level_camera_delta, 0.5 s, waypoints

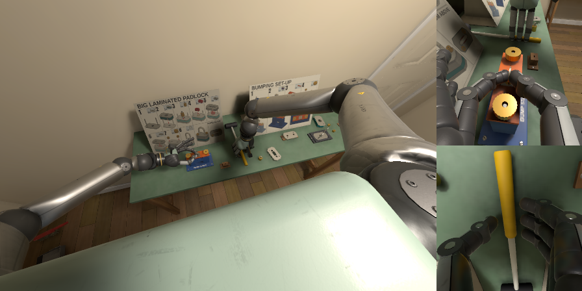R 136 721 397, 1 100 0, -97 1 -24, 28, tips 0 -24 145, 23 22 147, 0 22 146, -23 23 146. L -117 645 342, 89 31 33, 34 4 -94, 0, tips 0 7 144, 23 -78 145, 0 -6 146, -23 -79 145. Base. Head -16 58. Camera 1600, 0 85 52, 100 0 0

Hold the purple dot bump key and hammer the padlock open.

R501512499505498503498t500501500i500500500m500499500r500500500 L500500500t500481489i500500500m500530481r500500500 B500500500 E501500
